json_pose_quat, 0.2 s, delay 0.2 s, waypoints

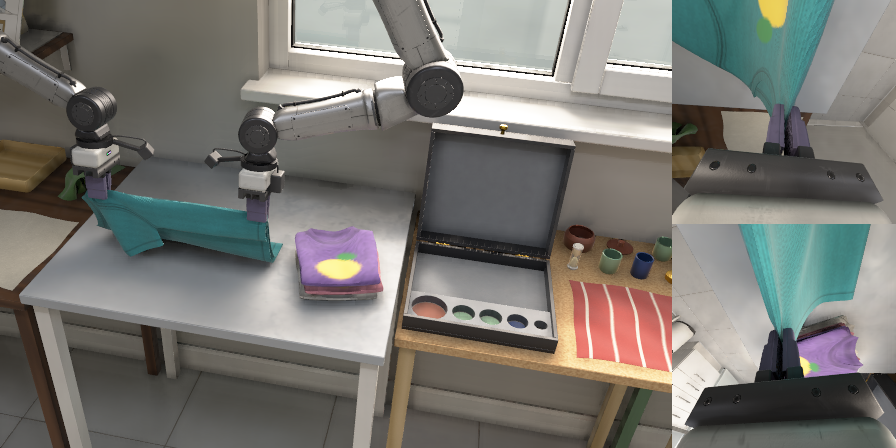R 22 -109 153, -13 1 -99, 99 -3 -13, 3. L 30 225 153, -13 1 -99, -99 2 13, 5. Base. Camera -1073 -414 895, 82 11 -56, 16 -99 4
{"right": {"position": [0.022, -0.109, 0.153], "rotation": [0.046, -0.715, -0.696, 0.043], "gripper": 0.003}, "left": {"position": [0.030, 0.225, 0.153], "rotation": [0.045, 0.697, -0.714, -0.049], "gripper": 0.005}, "base": [0.000, 0.000, 0.000]}

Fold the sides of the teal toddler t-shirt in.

{"right": {"position": [-0.014, -0.108, 0.223], "rotation": [0.094, -0.710, -0.691, 0.092], "gripper": 0.000}, "left": {"position": [-0.007, 0.226, 0.223], "rotation": [0.093, 0.692, -0.709, -0.100], "gripper": 0.007}}
